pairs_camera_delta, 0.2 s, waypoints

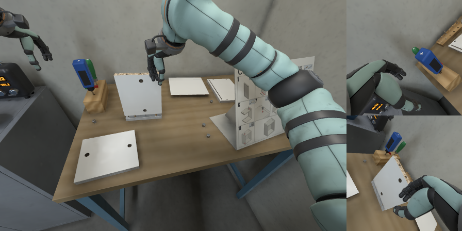R -50 -111 419, -4 75 66, -56 -57 60, 20, tips 13 23 104, 18 56 105, 4 56 106. L -420 -174 435, -5 72 69, 22 68 -70, 62, tips 13 -2 105, 18 -77 106, 3 -77 105. Base. Head -14 32. Camera 439, 5 -73 -68

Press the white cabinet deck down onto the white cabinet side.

R: position x=-1 y=-2 z=-1 rotation rx=+0.1 ry=+0.0 rz=+0.0 grip=+1 thumb thumb_x=+0 thumb_y=+0 thumb_z=+0 | L: position x=+5 y=-1 z=-3 rotation rx=+0.0 ry=+0.4 rz=+0.3 grip=-1 thumb thumb_x=+0 thumb_y=-2 thumb_z=+0 index index_x=+0 index_y=+1 index_z=+0 middle middle_x=+0 middle_y=+2 middle_z=+0 | base forward=+0 left=+0 turn_left=+0.0
